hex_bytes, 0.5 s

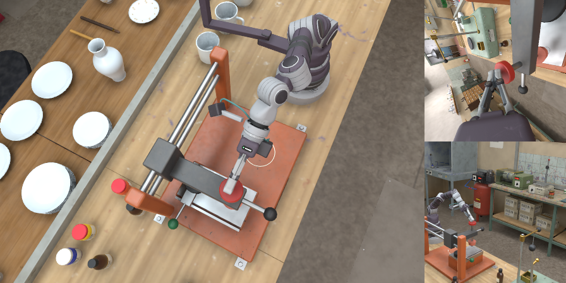R -15 525 95, -41 59 -70, 17 80 58, 0. Camera 849, -9 94 33, 100 9 0

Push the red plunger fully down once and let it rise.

7D591B8C4800800800FFF
